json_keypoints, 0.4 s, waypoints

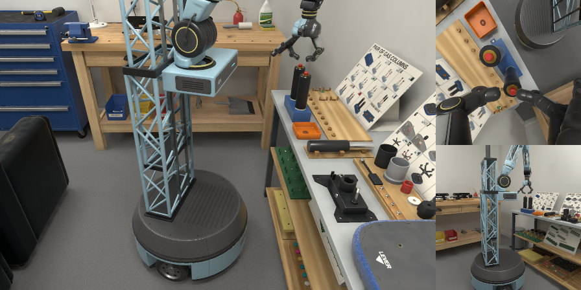R 454 285 1010, 1 0 -100, -96 28 -1, 28, tips 0 -26 158, 30 125 157, 0 24 160, -30 123 159. Base. Camera 493 -1124 1450, -24 80 -55, 96 29 1
{"arm": {"points": [452.7, 285.0, 1129.9, 476.5, 278.8, 1010.0, 430.9, 292.2, 1009.7], "thumb": [0.0, -26.4, 157.6], "index": [30.3, 124.7, 156.8], "middle": [0.0, 24.4, 159.9], "ring": [-30.3, 122.8, 158.7]}, "base": [0.0, 0.0, 0.000]}

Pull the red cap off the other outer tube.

{"arm": {"points": [476.6, 218.3, 1119.1, 500.0, 211.9, 999.2, 454.5, 225.5, 999.0], "thumb": [0.0, -27.2, 157.7], "index": [30.3, 124.8, 156.7], "middle": [0.0, 24.5, 159.8], "ring": [-30.3, 125.1, 156.5]}}
